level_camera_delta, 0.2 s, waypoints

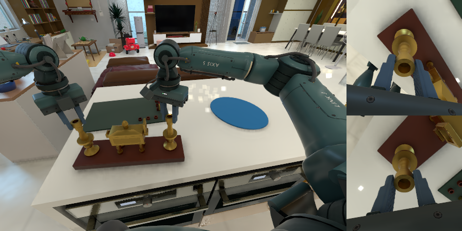R -12 300 372, 1 100 0, -90 1 44, 29. L -324 301 344, 0 100 0, 69 0 72, 29. Base. Head -22 38. Camera 486, 0 62 79, 100 0 0

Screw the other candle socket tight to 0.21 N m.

R500500501502604501471 L499499500500604500471 B500500500
